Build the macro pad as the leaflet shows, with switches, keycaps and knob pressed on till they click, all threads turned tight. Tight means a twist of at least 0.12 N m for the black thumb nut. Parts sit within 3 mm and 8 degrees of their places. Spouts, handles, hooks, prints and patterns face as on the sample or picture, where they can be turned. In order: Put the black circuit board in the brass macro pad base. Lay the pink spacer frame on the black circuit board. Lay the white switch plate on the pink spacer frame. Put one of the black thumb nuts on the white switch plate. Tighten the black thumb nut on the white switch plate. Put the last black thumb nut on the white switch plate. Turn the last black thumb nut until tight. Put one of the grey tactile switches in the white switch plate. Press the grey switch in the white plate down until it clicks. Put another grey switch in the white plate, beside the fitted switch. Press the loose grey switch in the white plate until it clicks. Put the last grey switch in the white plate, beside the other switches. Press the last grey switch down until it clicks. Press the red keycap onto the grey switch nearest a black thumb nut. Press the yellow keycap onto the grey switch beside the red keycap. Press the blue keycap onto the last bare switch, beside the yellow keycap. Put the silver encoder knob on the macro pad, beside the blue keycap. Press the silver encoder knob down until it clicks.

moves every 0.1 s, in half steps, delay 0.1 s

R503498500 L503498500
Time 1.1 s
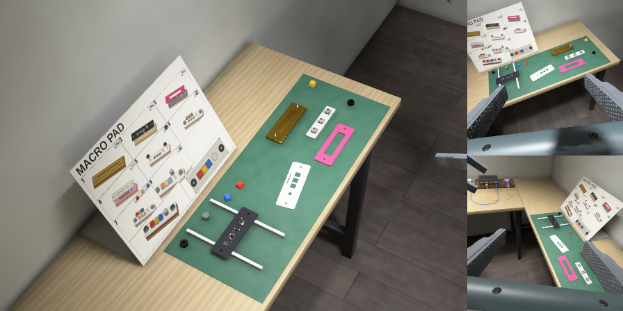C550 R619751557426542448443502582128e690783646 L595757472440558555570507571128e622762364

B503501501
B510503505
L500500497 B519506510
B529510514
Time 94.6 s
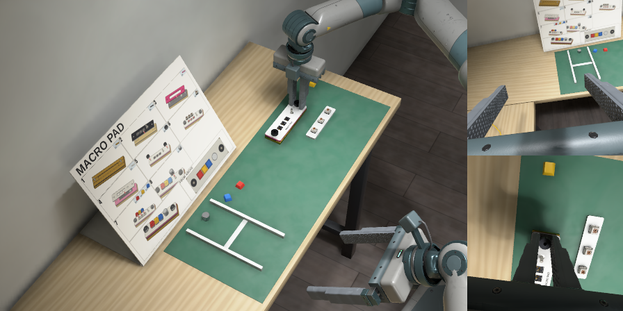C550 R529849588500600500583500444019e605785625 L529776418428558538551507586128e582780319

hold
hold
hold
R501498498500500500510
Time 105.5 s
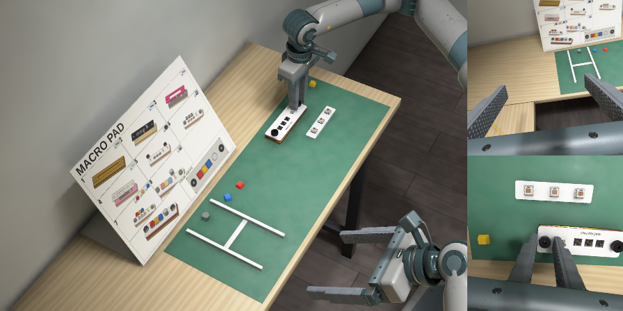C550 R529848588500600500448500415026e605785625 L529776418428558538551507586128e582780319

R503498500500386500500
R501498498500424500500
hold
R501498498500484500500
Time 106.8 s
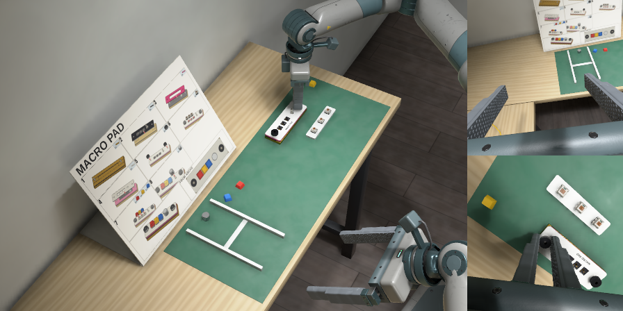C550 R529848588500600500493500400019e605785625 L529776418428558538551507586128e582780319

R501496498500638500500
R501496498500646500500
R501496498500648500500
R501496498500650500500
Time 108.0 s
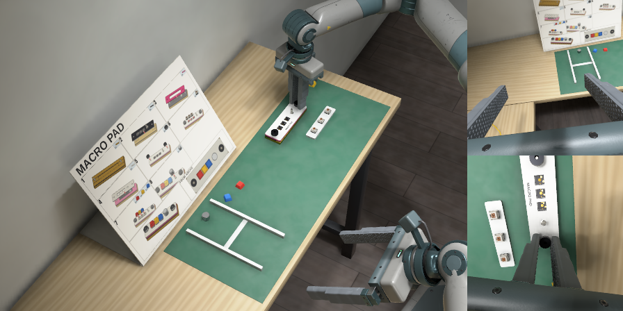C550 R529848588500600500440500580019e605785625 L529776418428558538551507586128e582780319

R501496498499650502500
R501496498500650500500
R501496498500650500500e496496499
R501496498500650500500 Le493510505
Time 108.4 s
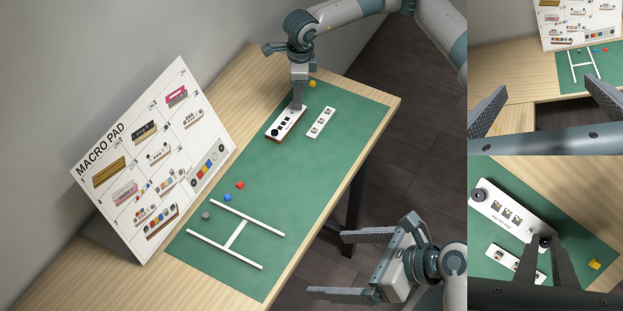C550 R529848588500600500519500598019e605785625 L529776418428558538551507586128e582780319

R501496498500650500500e494496501
R501496498500650500500
R501496498500650500500
R501496498500650500500
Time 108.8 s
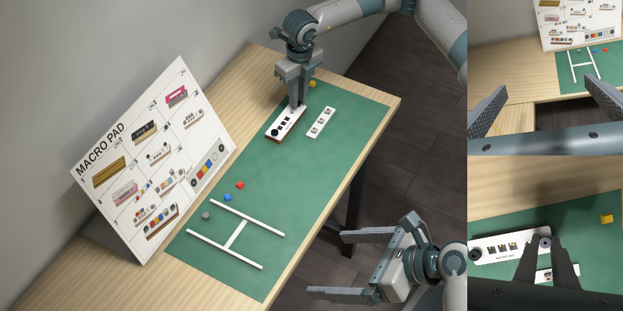C550 R529849588500600500586500552019e605785625 L529776418428558538551507586128e582780320

R503496497500650500500
R503496497500646500500
R504496498500628500500
R504496498500602500500e496494499 Le502502501
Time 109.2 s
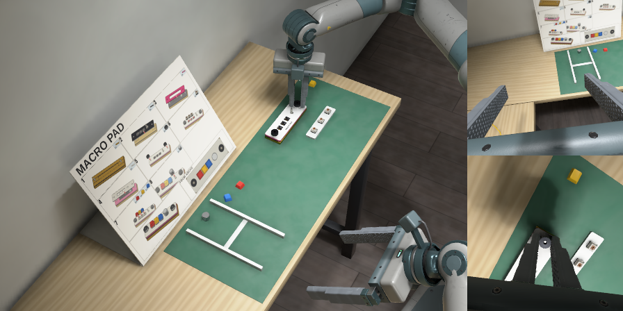C550 R529849588500600500596500472019e605785625 L529776418428558538551507586128e582780320

R504496498500564500500
hold
R501496498500512500500
hold
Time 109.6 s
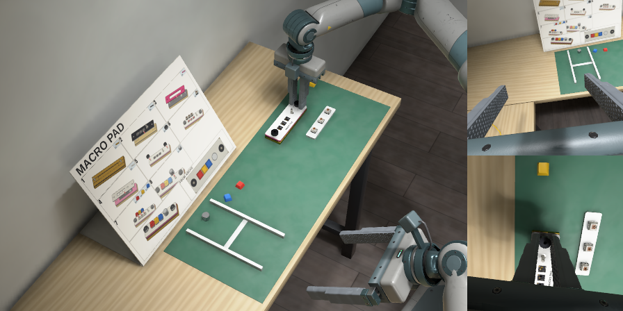C550 R529849588500600500580500440019e606785625 L529776418428558538551507586128e582780320

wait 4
R501494498
hold
hold
R501494498500500500510
R501494498500500500507
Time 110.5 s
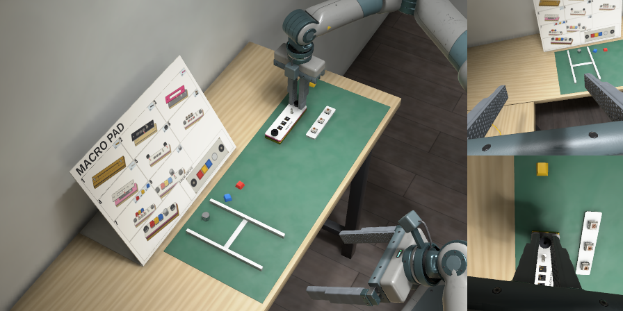C550 R529849588500600500580500440019e605785625 L529776418428558538551507586128e582780320

hold
hold
R501498498500492500500
R503498500500476500500
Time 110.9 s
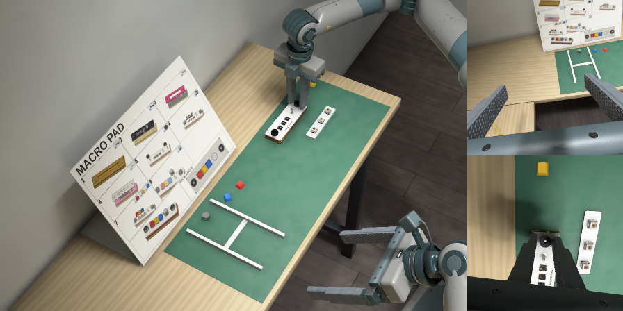C550 R528848588500600500580500440026e605785625 L529776418428558538551507586128e582780320

R503498500500446500500
R503498500500408500500
R501498498500378500500
R501498498500360500500
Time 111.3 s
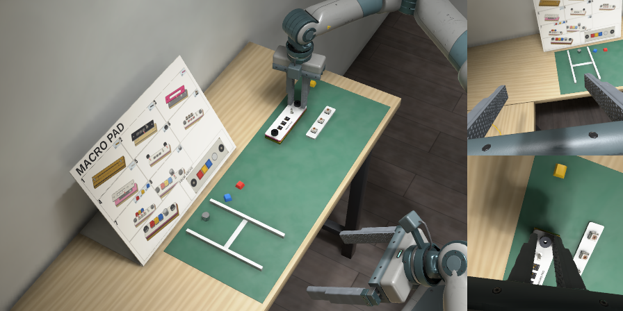C550 R529848588500600500595500469026e605785625 L529776418428558538551507586128e582780320

R501498498502354501500
R503498500502350501500
R503498500502350501500
R503498500500350500500e496498502
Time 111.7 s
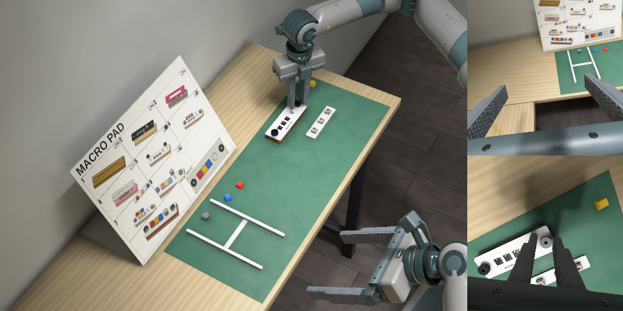C550 R528848588500600500588500548026e605785625 L529776418428558538551507586128e582780320

R501498498500350500500
R501496498500350500500
R503498497500350500500
R501498498500350500500
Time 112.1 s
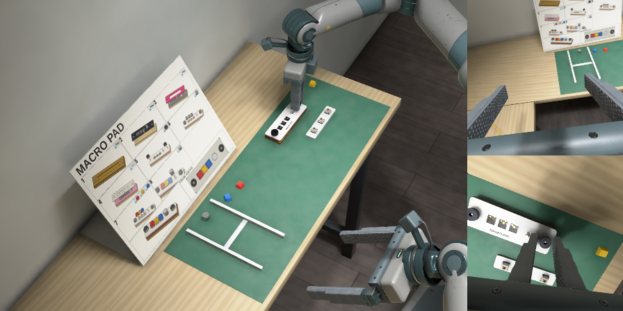C550 R528848588500600500523500597026e605785625 L529776418428558538551507586128e582780320

R501498498500350500500e497496500
R501496498500350500500
R503496500500350500500
R503498500500350500500
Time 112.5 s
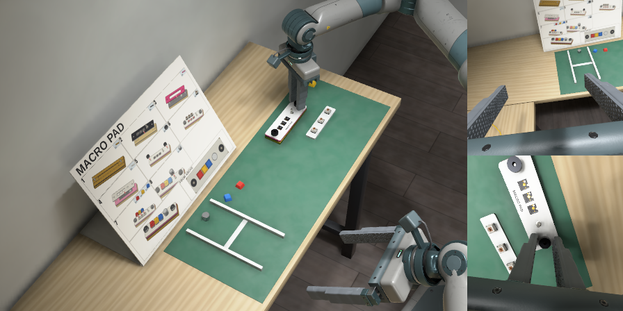C550 R528848588500600500443500582026e605785625 L529776418428558538551507586128e582780319

R501498498500350500500
R501498498500350500500
R501498498500350500500
R503496500500350500500
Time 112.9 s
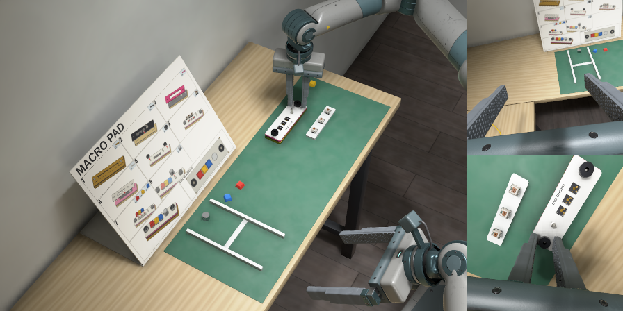C550 R528848588500600500401500513026e605785625 L529776418428558538551507586128e582780319

R503498500500350500500e498496499 Le502502501
R503498500500350500500
R501498498500350500500
R501496498500350500500
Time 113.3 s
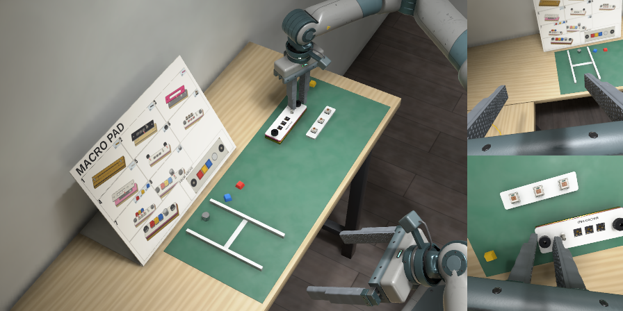C550 R529848588500600500424500435026e605785625 L529776418428558538551507586128e582780319

R501496498500358500500
R501498498500374500500
R501498498500404500500
R503498500502442501500
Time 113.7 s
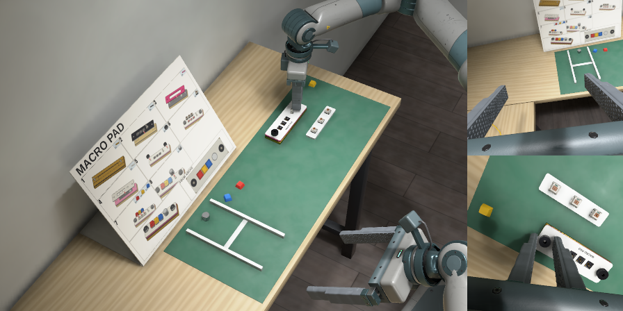C550 R528848588500600500490500400026e605785625 L529776418428558538551507586128e582780319

hold
hold
R503498497500498500488
hold
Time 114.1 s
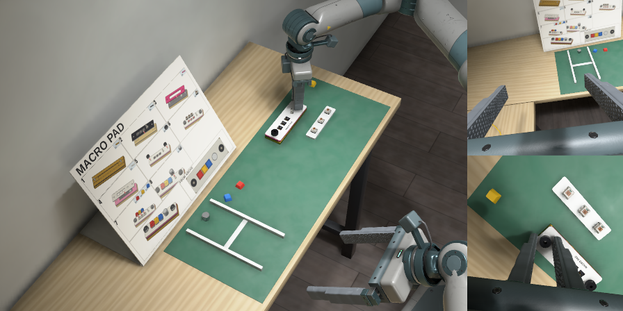C550 R529848588500600500508500400026e605785625 L529776418428558538551507586128e582780319

hold
R501498498
R501498498500512500500
R501498498499536502494
R501498498499568502500
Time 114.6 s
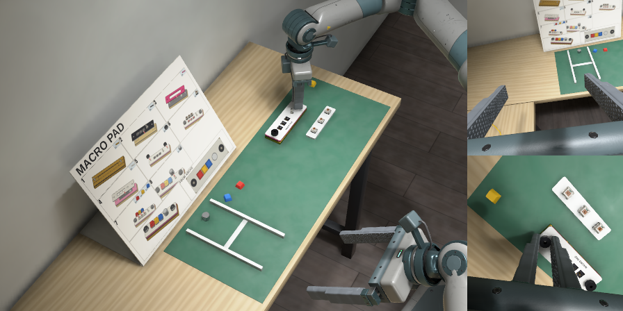C550 R529848588500600500507500400019e605785625 L529776418428558538551507586128e582780319

R501498498499604502500e498494499 Le502502501
R501498498500628500500
R501498498500642500500
R501498498500648500500
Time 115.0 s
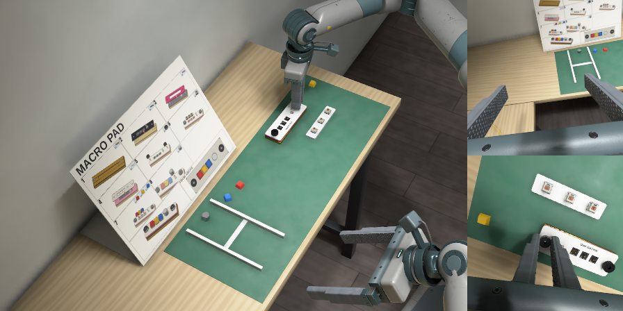C550 R529848588500600500460500408019e605785625 L529776418428558538551507586128e582780319

R501498498499650502500
R501498498499650502500
R501498498499650502500
R501498498499650502500
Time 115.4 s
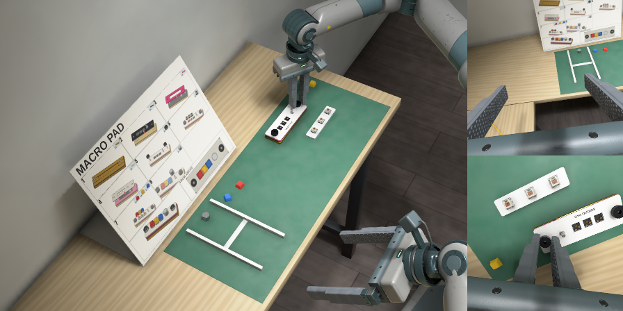C550 R529848588500600500405500468019e605785625 L529776418428558538551507586128e582780319

R500498497500650500500e496496499 Le500504500
R500498497500650500500
R500498497500650500500
R500498497499650502500
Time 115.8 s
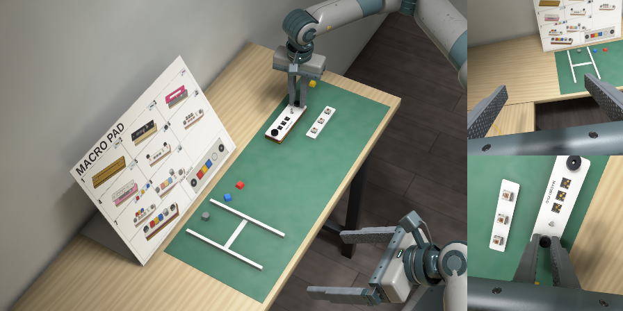C550 R529848588500600500413500549019e605785625 L529776418428558538551507586128e582780319

R500498497499650502500
R500496497499650502500
R500496497499650502500
R500496497500650500500e498496499 Le500504500
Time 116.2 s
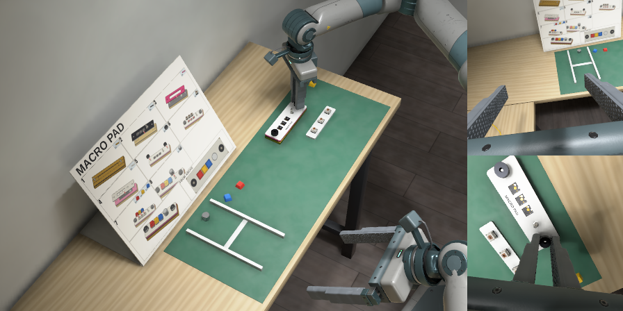C550 R529848588500600500477500597019e605785625 L529776418428558538551507586128e582780319

R500496497500650500500
R500496497500650500500
R501496498500650500500
R501496498502650501500
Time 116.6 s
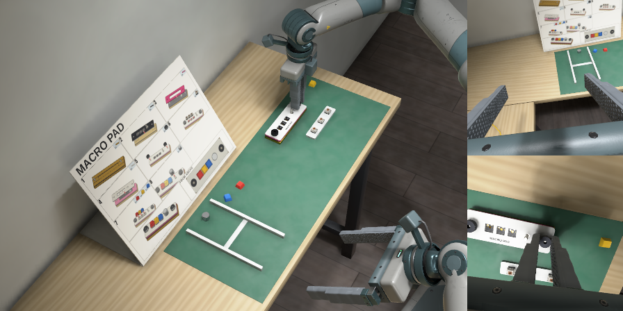C550 R529848588500600500557500582019e605785625 L529776418428558538551507586128e582780319

R501496498502650501500
R501496498500650500500
R501496498500650500500e496496499 Le500504500
R501496498500638500500
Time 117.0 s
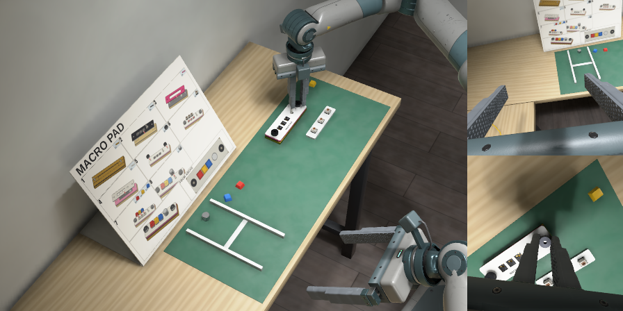C550 R529848588500600500599500513019e605785625 L529776418428558538551507586128e582780319

R501496498500616500500
R501496498500582500500
R501496498500548500500
hold
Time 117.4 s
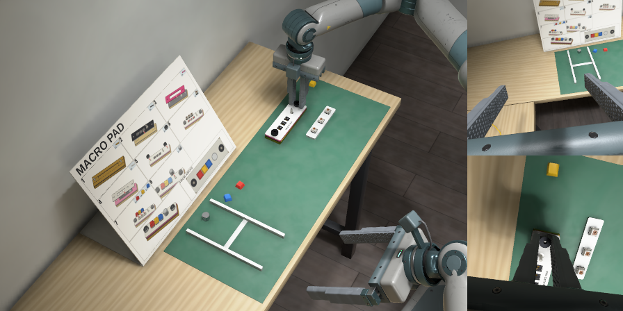C550 R528848588500600500585500447019e605785625 L529776418428558538551507586128e582780319

hold
hold
hold
R503496497500500500510
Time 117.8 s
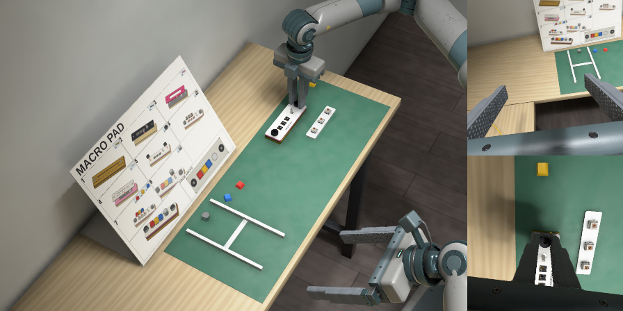C550 R528848588500600500579500439019e605785625 L529776418428558538551507586128e582780319

R501496498500500500507
hold
R503498500
R503498500500496500500
R503500500500484500500
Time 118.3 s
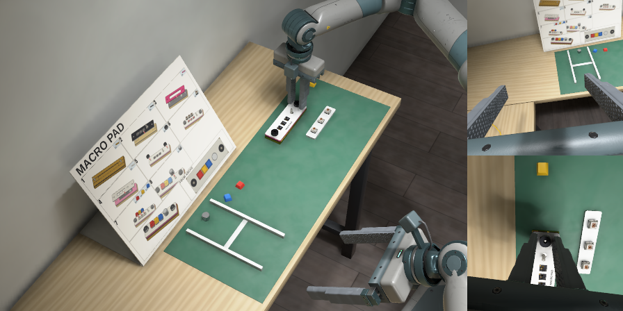C550 R528848588500600500579500439026e605785625 L529776418428558538551507586128e582780319

R501502498500464500500
R501502498500428500500
R501500498500392500500
R501498498500368500500
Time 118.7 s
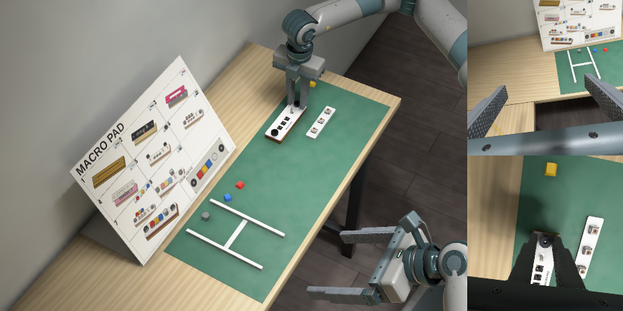C550 R528849588500600500589500454026e605785625 L529776418428558538551507586128e582780319

R503496500499356502500
R504496498500352503500e499496502
R504498498500350503500
R501498498502350501500
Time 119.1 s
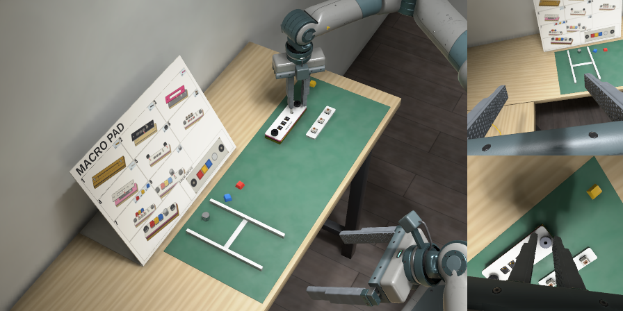C550 R528849588500600500596500528026e605785625 L529776418428558538551507586128e582780319

R501498498500350500500
R501498498500352500500
R501498498500352500500
R501498498500352500500
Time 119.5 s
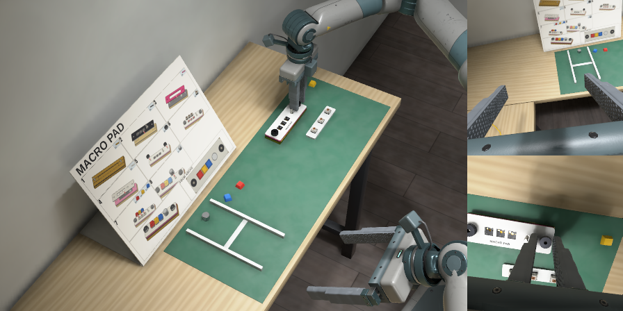C550 R528849588500600500544500590026e605785625 L529776418428558538551507586128e582780319

R501496498502350501500e496494499 Le502502501
R501496498502350501500
R503496500500350500500
R503498500500350500500
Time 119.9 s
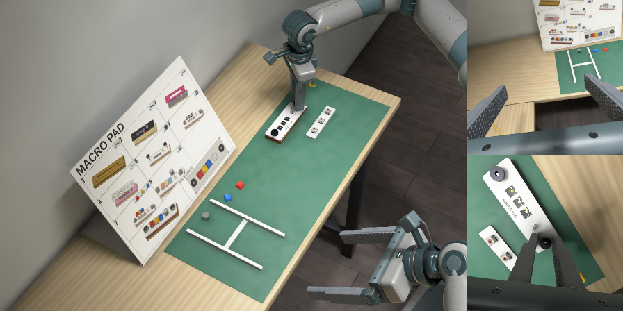C550 R528849588500600500463500593026e605785625 L529776418428558538551507586128e582780319

R503498500500350500500
R501498498500352500500
R501496498500352500500
R501498498500352500500
